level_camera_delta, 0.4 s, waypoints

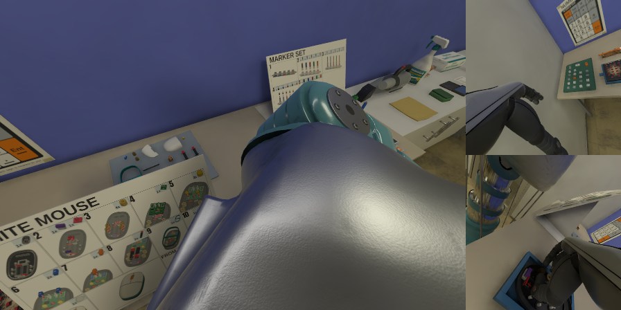R 103 566 286, -5 100 2, -91 -4 -42, 8, tips 17 30 106, 18 63 108, 6 43 70. L -487 214 -380, 0 100 0, 93 0 -36, 96, tips 15 12 123, 21 -106 124, 4 -106 125. Base. Head -69 51. Camera 1397, 0 78 63, 100 0 0

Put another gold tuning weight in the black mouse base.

R499495500500500500501t500500501i500500500m500501504 B500500500
